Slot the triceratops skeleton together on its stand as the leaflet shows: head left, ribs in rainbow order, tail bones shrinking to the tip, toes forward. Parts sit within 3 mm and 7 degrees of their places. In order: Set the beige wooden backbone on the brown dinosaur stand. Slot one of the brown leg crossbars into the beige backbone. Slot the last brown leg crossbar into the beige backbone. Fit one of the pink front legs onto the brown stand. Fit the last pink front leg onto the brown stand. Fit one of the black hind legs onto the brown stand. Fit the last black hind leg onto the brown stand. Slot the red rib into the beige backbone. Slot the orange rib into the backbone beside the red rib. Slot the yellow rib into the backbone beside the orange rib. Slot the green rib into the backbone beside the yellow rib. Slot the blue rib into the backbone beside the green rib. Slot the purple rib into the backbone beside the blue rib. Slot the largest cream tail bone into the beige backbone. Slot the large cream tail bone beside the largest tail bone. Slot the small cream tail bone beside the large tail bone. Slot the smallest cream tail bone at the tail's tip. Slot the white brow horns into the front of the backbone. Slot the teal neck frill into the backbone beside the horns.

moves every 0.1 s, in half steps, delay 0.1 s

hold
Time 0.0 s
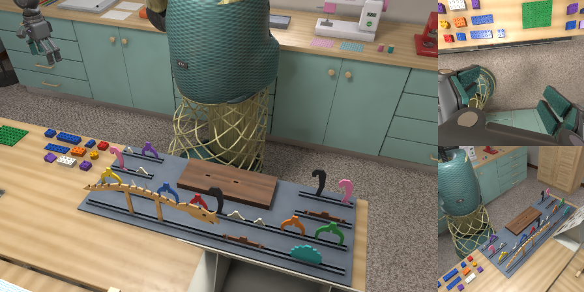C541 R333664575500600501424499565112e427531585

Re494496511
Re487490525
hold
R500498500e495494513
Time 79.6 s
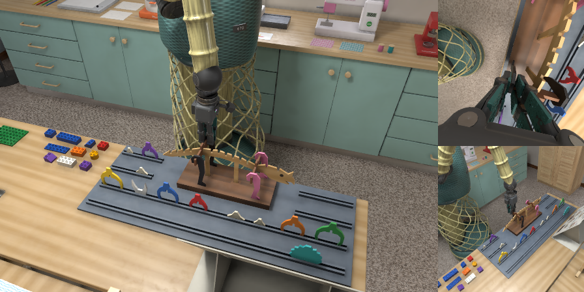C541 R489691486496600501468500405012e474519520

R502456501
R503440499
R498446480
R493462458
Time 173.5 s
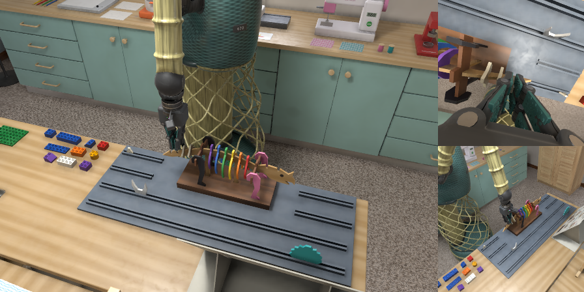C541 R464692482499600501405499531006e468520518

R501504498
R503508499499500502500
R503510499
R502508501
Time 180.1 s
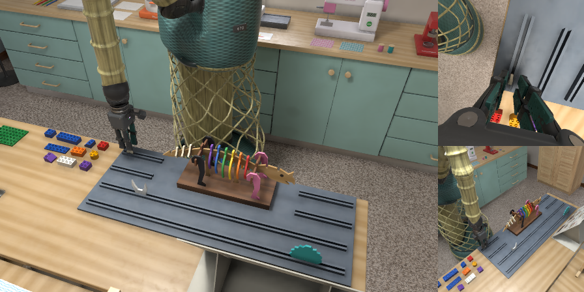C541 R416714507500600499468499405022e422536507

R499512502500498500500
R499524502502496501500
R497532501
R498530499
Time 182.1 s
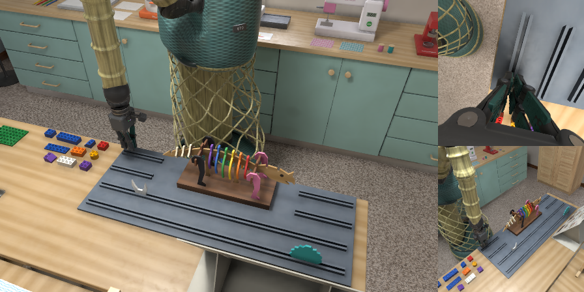C541 R416714506500600500463500407006e423536507

R534472482502536501500
R534476482501536498500
R534476482501536498500
R536478483500536500500
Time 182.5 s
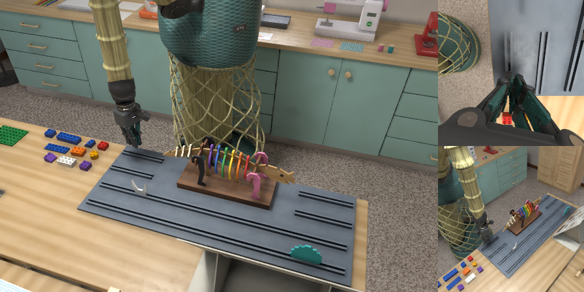C541 R424707502500600501437501422006e426529512

R536480483500536500500
R538478481501536498500
R536478483501536498500
R534480482500536500500
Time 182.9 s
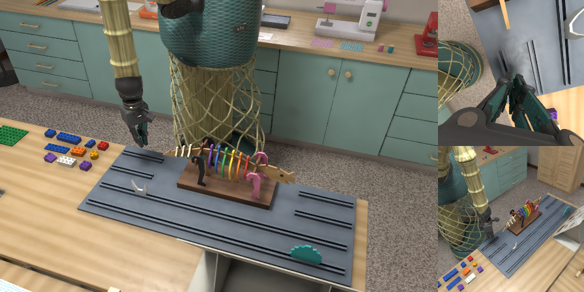C541 R431703499500600501420501440006e431526514

R536480481500536500500
R539480479500536500500
R536480481499536497500
R536480483499536497500
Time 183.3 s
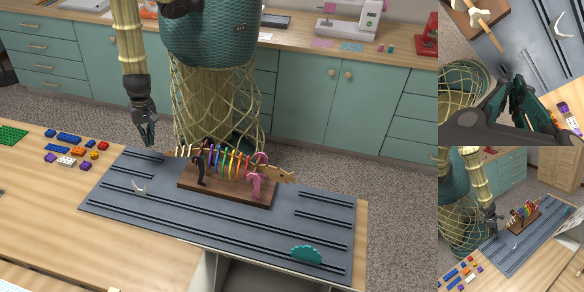C541 R439699494500600500406500467006e440522516

R536480481500536500500
R536482481500536500500
R538484481501536498500
R536484481501536498500
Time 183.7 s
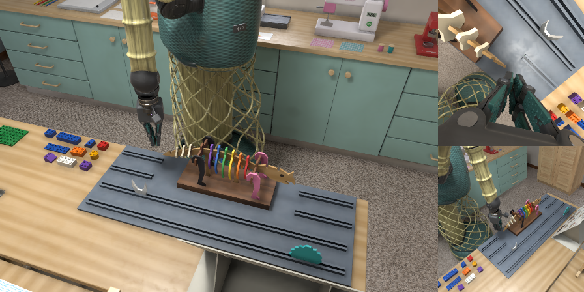C541 R446695490500600500400500490006e446520517

R536484481500536500500
R539488479500534500500
R537498483500532500500
R530508485501528498500
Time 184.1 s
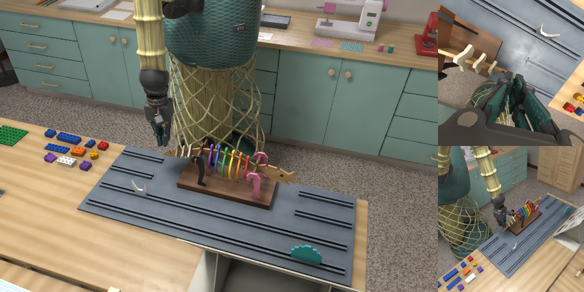C541 R455692485500600500402501520006e458519518

R518514491501518498500
R506514496
R500510500498502499500
hold
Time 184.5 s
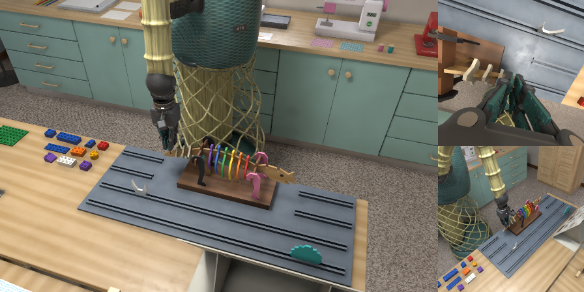C541 R458695484501600500405501531006e459521515

hold
R502500501
hold
hold
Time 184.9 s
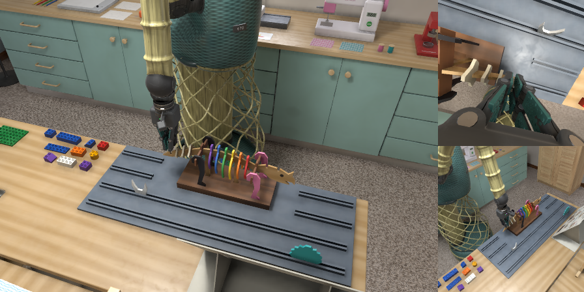C541 R458695484501600499405501531006e459521515

hold
R499502502499500502500
R501506503
R502508501501500503500
R502508501
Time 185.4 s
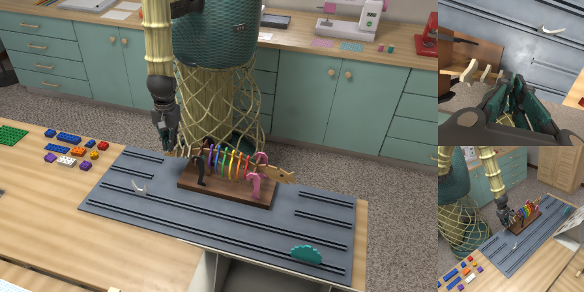C541 R458696484500600499405500531006e461522514

R500510500
R499510502
R500510500
R502508501
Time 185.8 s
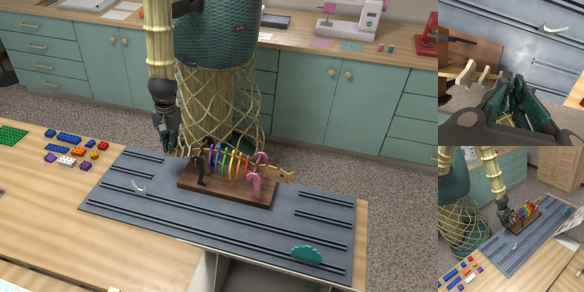C541 R458698484500600500405500531006e461524513

R502508501
R499508502
R500510500
R500510500
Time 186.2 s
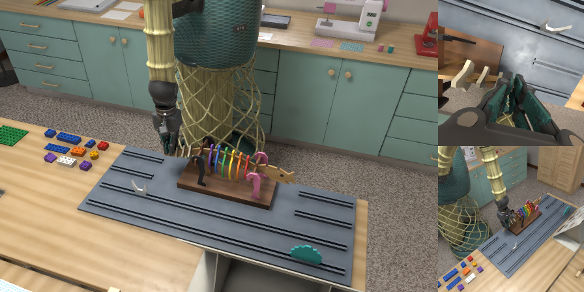C541 R458700484500600500405500531006e461525511

R500508500
R499508502
R501506503
R502504501
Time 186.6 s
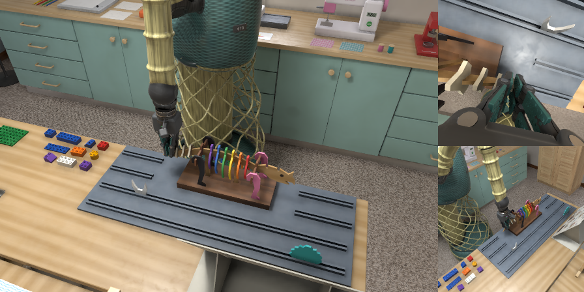C541 R458702484500600500405500531006e461527509

hold
hold
R500500500500500500510
R500500500500500500504
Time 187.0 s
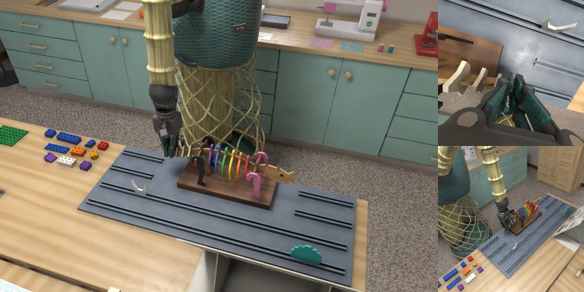C541 R458703484500600500405500531006e461527509

hold
R502492501
R502480501
R499462502
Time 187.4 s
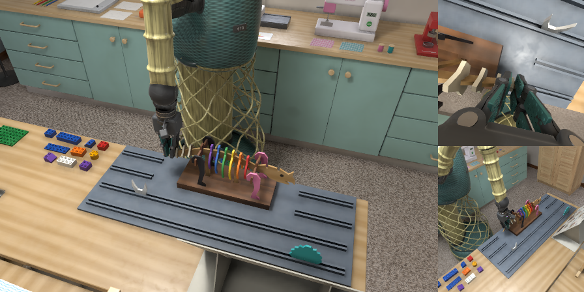C541 R458702484500600500405500531010e461527510

R499444502500498500500
R496446494500490500500
R488464485500476500500
R482484477500468500500
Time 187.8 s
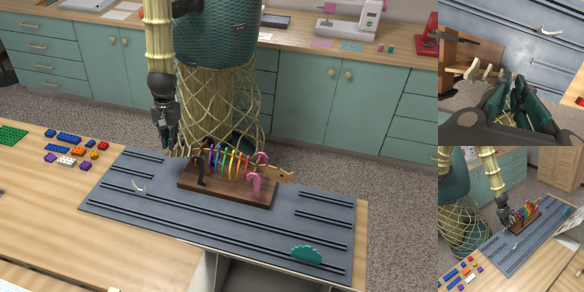C541 R458691483500600499403500526010e460518519

R477498473500464500500
R479504476499462502500
R481506476499462502500
R481506476500462500500
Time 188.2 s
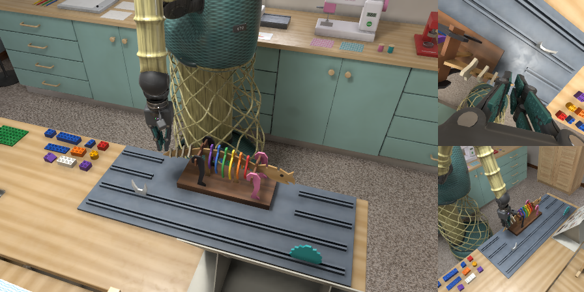C541 R453691478500600499400500502010e455519518

R479508474500462500512
R477508475500464500500
R479508476497464501500
R481508476497462501500
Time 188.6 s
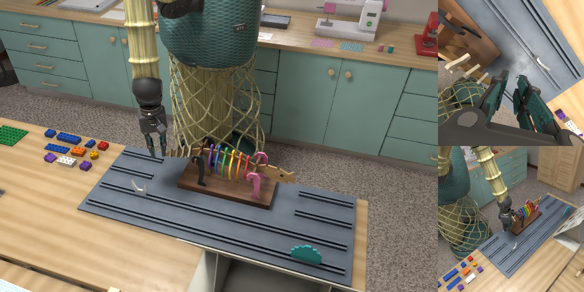C541 R448693472500600500404500471022e446523514

R480508478500462500500
R479510476500462500500
R481510476498462499500
R481510476497462501500
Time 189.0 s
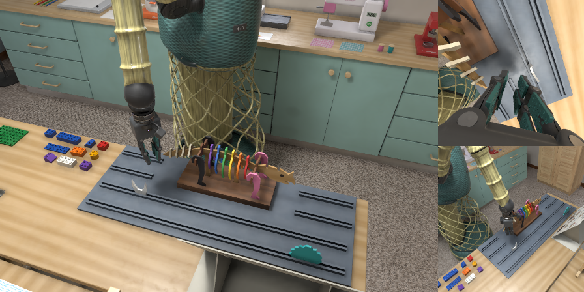C541 R444695467500600500417500445022e437526512

R481510476499464502500
R481510476499464502500
R481512476500462500500
R480514478498462499500
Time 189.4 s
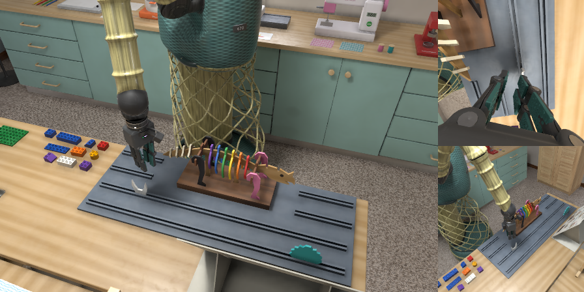C541 R439697462500600499436499423022e429530510

R480514478498464499500
R484518480499464502500
R485524482499464502500
R489524488498472499500
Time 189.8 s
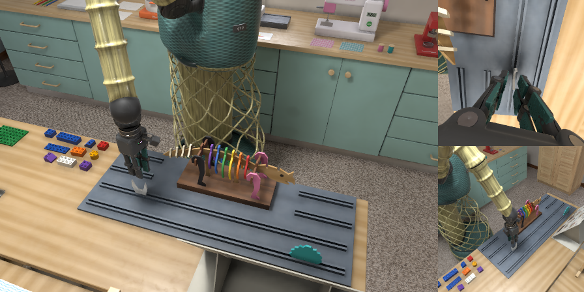C541 R435701457500600499460500409022e421536508

R494520494498486499500
R500512500500496500500
R504506501
hold
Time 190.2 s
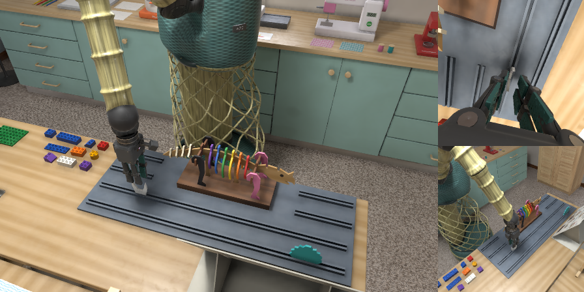C541 R434705456501600499469500405022e419539506

hold
R499502502
R500518500500498500500
R501536503501498503500
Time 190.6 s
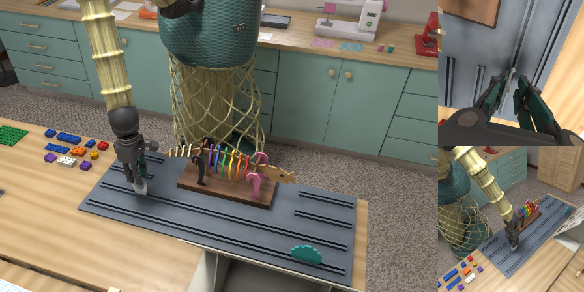C541 R434706456501600499469500405022e419540505

R501548503
R503548499
R500534500
R499518502
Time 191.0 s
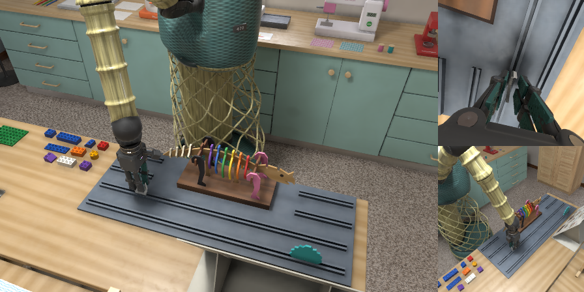C541 R434715456499600500470500405022e422546500

R501506503500500500500
hold
hold
R500500500500500500478
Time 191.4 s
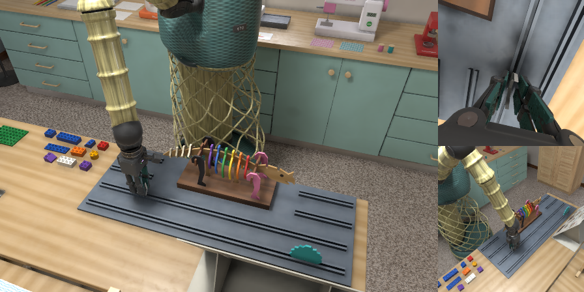C541 R434718456499600500470500405022e423548498

hold
hold
hold
hold
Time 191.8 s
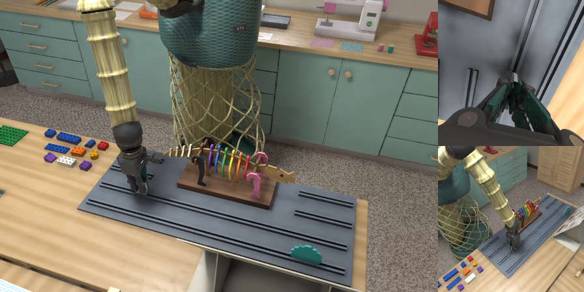C541 R434718456499600500470500405006e422548498

hold
R502488501
R502472501500502500500
R501448503500508500500
R501428504500516500500
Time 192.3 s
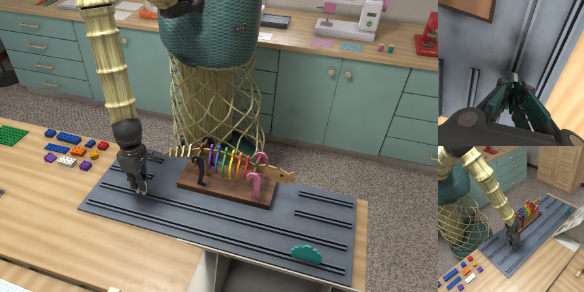C541 R434712456500600500467500406006e422544502

R509410503500524500500
R521400501502532501500
R542404500502534501500
R563418500502534501500
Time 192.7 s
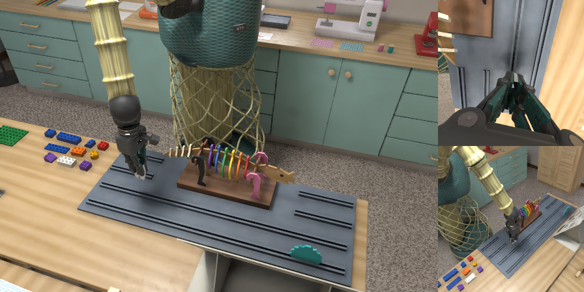C541 R439692456500600500447500415006e426529513

R580436500502536501500
R593450500500536500500
R600462498501534498500
R602470499501534498500
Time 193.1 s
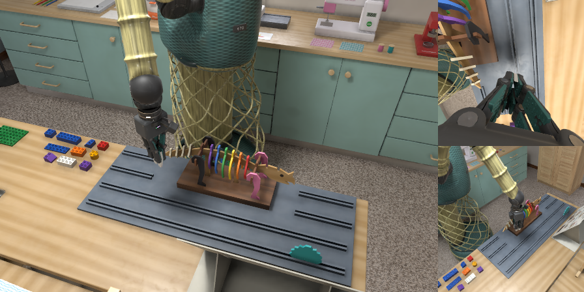C541 R458680456499600500427500432006e444520517

R604478500501536498500
R606480498500536500500
R606482498500534500500
R606486500501534498500
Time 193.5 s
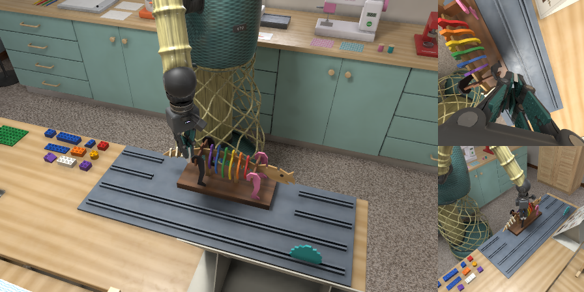C541 R478676455499600500413499451006e460518519

R604488498501534498500
R604490498501534498500
R606492498501536498500
R606492500500536500500
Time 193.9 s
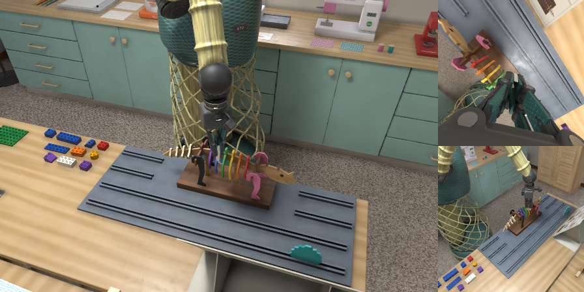C541 R500674455500600500403500475006e480518522

R606494500498534499500
R606498500498534499500
R606500498501536498500
R604506498501534498500
